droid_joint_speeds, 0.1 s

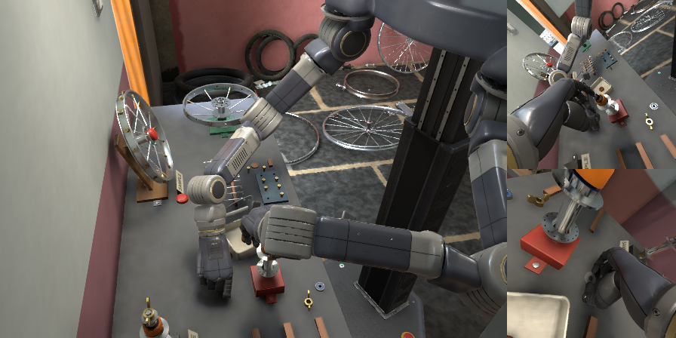R joints 16 44 -61 58 64 -57 -46, 542 0 816, 0 0 -100, 35 94 0, 11, tips 17 28 106, 18 64 107, 6 43 65, -10 41 58, -21 40 52. L joints 37 70 -75 76 107 -85 -70, 471 86 1007, -3 -8 -100, 28 95 -8, 30, tips 15 -31 124, 24 -90 127, 4 -63 125, -12 -63 121, -28 -63 109. Torso joints 635. Base. Camera 749 490 1617, -39 -66 -64, -86 51 0

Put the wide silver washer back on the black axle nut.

[0.01, 0.00, 0.00, 0.00, 0.01, 0.00, -0.01, 0.92, 0.000, 0.000, 0.000, 0.000, 0.000, 0.000, 0.000, 0.010, -0.005, -0.009, 0.016, -0.014, 0.000, 0.000, 0.000, 0.53, -0.34, 0.12, -0.20, -0.15, 0.29, -0.01, 0.75, 0.000, 0.000, 0.000, 0.006, -0.330, 0.001, 0.000, 0.013, 0.000, 0.000, 0.012, 0.000, 0.000, 0.014, 0.000, -0.001, -0.003, -0.003, 0.00]
